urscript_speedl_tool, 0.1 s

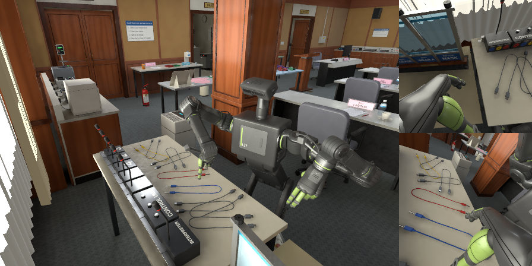R 4 675 1036, -17 98 4, 11 -2 99, 96, tips 15 -12 123, 23 106 124, 6 106 125, -10 40 66, -21 39 60. L 372 563 720, -6 87 48, 60 -36 72, 96, tips 15 12 123, 23 -106 124, 6 -106 125, -10 -40 66, -21 -39 60. Base. Camera 1642, 0 40 91, 100 0 0

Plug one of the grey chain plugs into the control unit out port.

speedl(in_tool([0.000, 0.000, 0.000, 0.00, 0.00, 0.00]), a=5) # right
rq_move(0) # right
set_thumb([0.000, 0.000, 0.000]) # right
set_index([0.000, 0.000, 0.000]) # right
set_middle([0.000, 0.000, 0.000]) # right
set_ring([0.000, 0.000, 0.000]) # right
set_little([0.000, 0.000, 0.000]) # right
speedl(in_tool([0.000, 0.000, 0.000, 0.00, 0.00, 0.00]), a=5) # left
rq_move(0) # left
set_thumb([0.000, 0.000, 0.000]) # left
set_index([0.000, 0.000, 0.000]) # left
set_middle([0.000, 0.000, 0.000]) # left
set_ring([0.000, 0.000, 0.000]) # left
set_little([0.000, 0.000, 0.000]) # left
set_base([0.021, -0.024, 0.03])
